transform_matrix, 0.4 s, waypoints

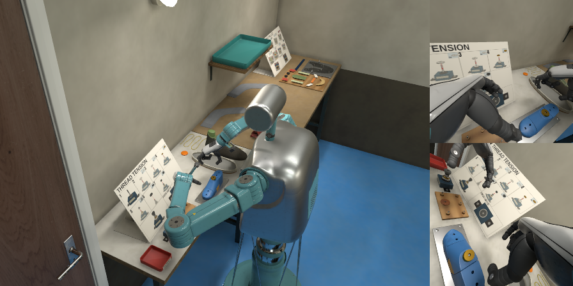R 395 -117 146, 0 0 -100, 91 42 0, 40, tips 15 9 115, 15 85 116, 6 43 74. L 404 80 187, -24 -67 -70, -97 18 15, 85, tips 15 3 125, 21 -96 125, 4 -96 126. Base. Camera -251 1302 1405, 32 -74 -59, -91 -41 2
right matrix: -0.422 0.907 0.000 0.395 0.907 0.422 -0.002 -0.117 -0.002 0.000 -1.000 0.146; gripper: 0.040; thumb: 0.015 0.009 0.115; index: 0.015 0.085 0.116; middle: 0.006 0.043 0.074
left matrix: -0.025 -0.971 -0.239 0.404 -0.720 0.183 -0.669 0.080 0.693 0.155 -0.704 0.187; gripper: 0.085; thumb: 0.015 0.003 0.125; index: 0.021 -0.096 0.125; middle: 0.004 -0.096 0.126
base: 0.000 0.000 0.000

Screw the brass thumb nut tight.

right matrix: -0.560 0.829 -0.001 0.447 0.829 0.560 -0.003 -0.155 -0.002 -0.002 -1.000 0.180; index: 0.015 0.084 0.117
left matrix: -0.025 -0.971 -0.239 0.404 -0.721 0.183 -0.669 0.080 0.693 0.155 -0.704 0.188; thumb: 0.016 0.004 0.125; middle: 0.004 -0.097 0.126
